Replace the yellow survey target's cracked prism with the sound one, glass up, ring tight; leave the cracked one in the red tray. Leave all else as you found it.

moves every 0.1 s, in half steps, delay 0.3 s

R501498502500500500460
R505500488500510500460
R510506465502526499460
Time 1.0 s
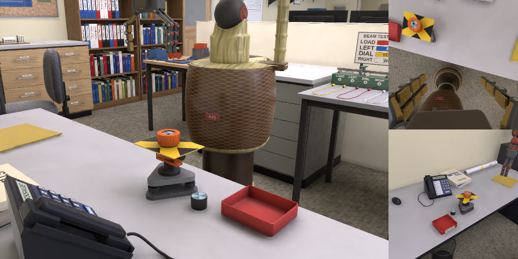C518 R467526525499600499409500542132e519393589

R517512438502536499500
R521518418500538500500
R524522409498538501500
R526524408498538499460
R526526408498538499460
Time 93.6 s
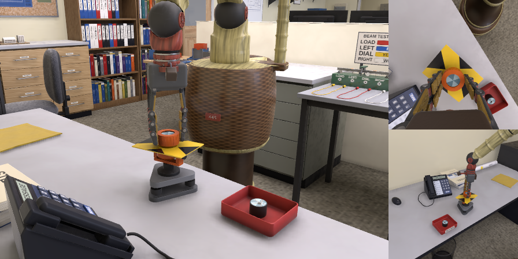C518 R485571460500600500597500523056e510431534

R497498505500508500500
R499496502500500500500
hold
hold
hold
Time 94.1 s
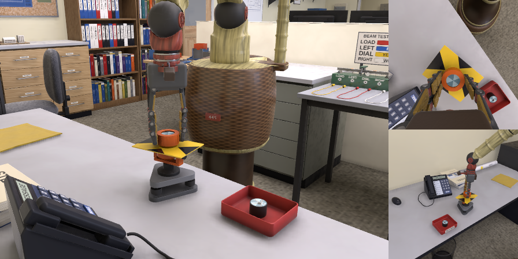C518 R484571460500600499598500518056e510431534

hold
R499496502500498500534
hold
hold
hold
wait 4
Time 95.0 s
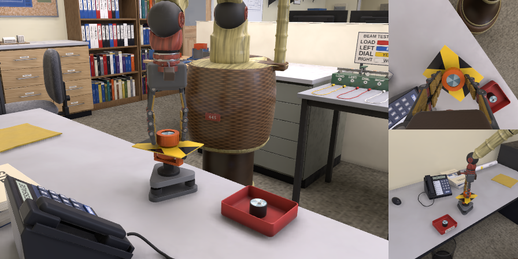C518 R484571460500600499598500519065e510431534

hold
R499480502
R499460502
R502436506
R504422513
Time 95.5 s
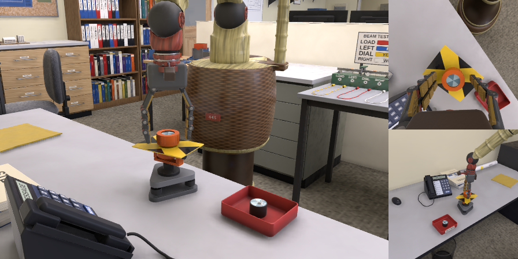C518 R484571460500600500598500519090e510431534

R509418529
R514424546
R518438557
R519452561
R516468552
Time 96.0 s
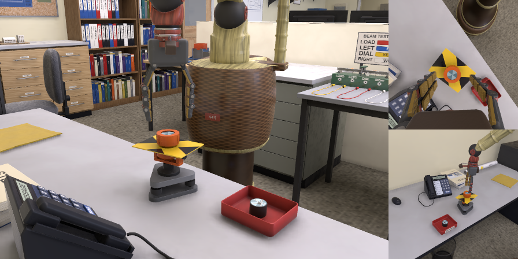C518 R486555463499600499598501519090e513421542

R511478536
R505488522
hold
hold
hold
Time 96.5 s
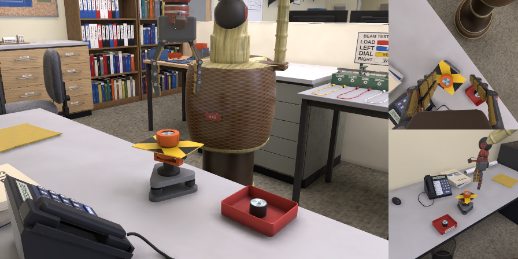C518 R490544476499600499598501519090e517410555

hold
hold
hold
hold
hold
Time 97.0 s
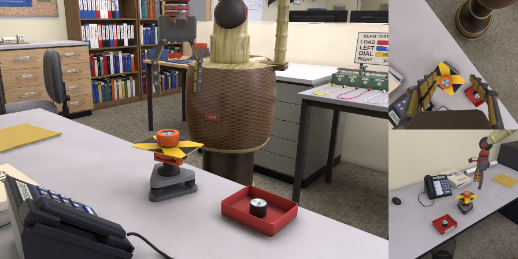C518 R490544477500600500598500519090e517410556

hold
hold
hold
hold
hold
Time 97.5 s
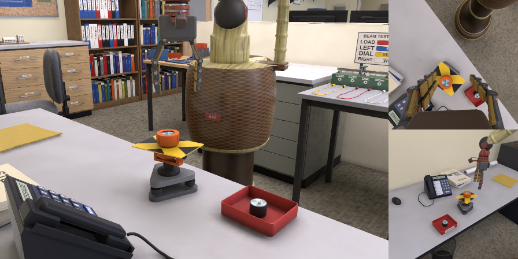C518 R490544477500600500598500519090e517410556

done
